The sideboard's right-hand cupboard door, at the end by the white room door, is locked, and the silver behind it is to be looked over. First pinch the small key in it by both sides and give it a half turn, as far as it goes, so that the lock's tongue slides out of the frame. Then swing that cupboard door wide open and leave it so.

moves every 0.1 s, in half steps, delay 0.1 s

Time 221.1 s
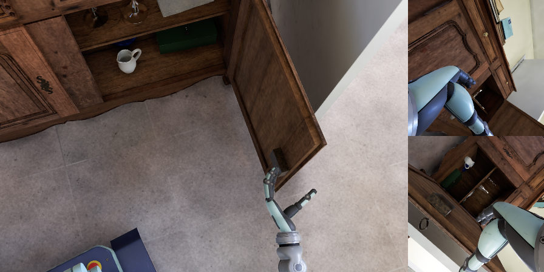C572 R569778309553487584417512554096t515489623i521604624m504605626r487605622e526767184 L358806280593486535538538416096t515512623i521394624m504394625r487393622e332778178

R481506460
R488504474
R493502488
hold
hold
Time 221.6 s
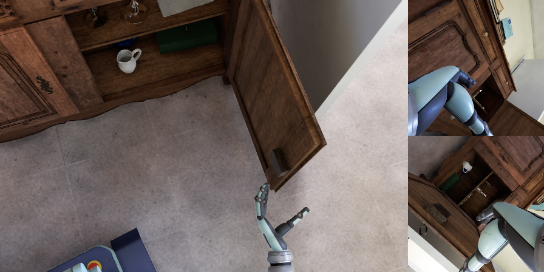C572 R564780299553486584417512554096t515488623i521606624m504606625r487607622e519767176 L358806280593486535538538416096t515512623i521394624m504394625r487393622e332778178

hold
hold
hold
R504502499
hold
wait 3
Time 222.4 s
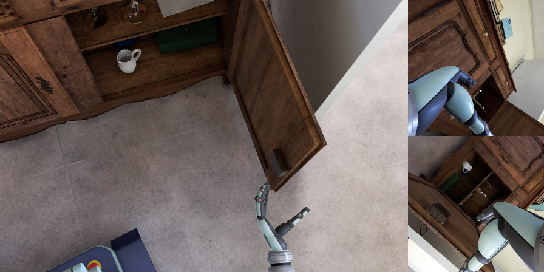C572 R564780299553486584417512554096t515488623i521606624m504606625r487607622e519767176 L358806280593486535538538416096t515512623i521394624m504394625r487393622e332778178

hold
hold
hold
hold
hold
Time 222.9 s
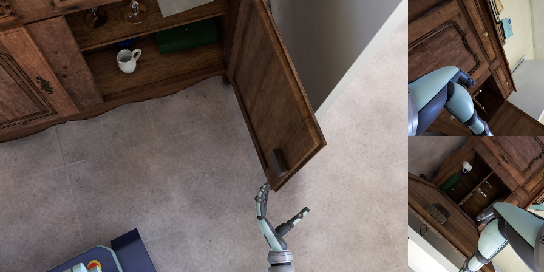C572 R564780299553486584417512554096t515488623i521606624m504606625r487607622e519767176 L358806280593486535538538416096t515512623i521394624m504394625r487393622e332778178

done
